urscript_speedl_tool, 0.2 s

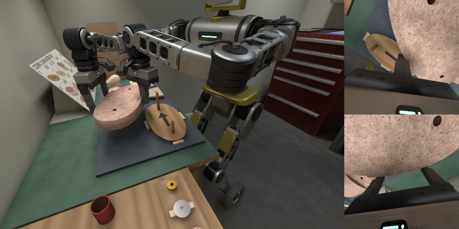R -276 255 506, 1 100 0, -5 0 -100, 100. L -111 255 505, -1 100 0, -77 -1 63, 0. Base. Camera 1197, -3 54 84, 100 6 0

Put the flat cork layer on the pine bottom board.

speedl(in_tool([0.036, -0.066, -0.013, -0.05, -0.01, 0.69]), a=5) # right
rq_move(24) # right
speedl(in_tool([0.018, -0.045, -0.020, -0.02, -0.05, 0.73]), a=5) # left
rq_move(255) # left
set_base([0.000, 0.000, 0.00])
